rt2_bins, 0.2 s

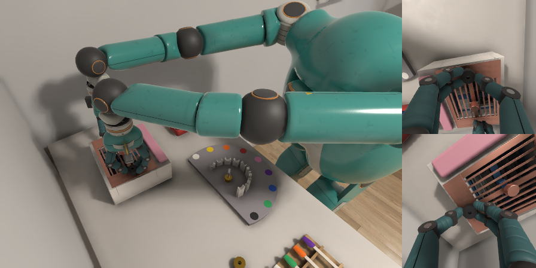R 659 -189 98, 0 0 -100, 24 97 1, 18, tips 0 -18 146, 12 16 146, -12 17 147. L 623 -33 99, 0 -1 -100, 100 2 0, 18, tips 0 18 145, 12 -18 147, -12 -17 146. Base. Camera 589 418 629, -24 -68 -69, -95 32 2

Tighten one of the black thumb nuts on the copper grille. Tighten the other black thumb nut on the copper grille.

0 128 128 128 128 128 45 249 128 128 128 128 128 128 128 128 128 128 128 128 128 127 45 247 128 128 128 128 128 128 128 128 128 128 128 128
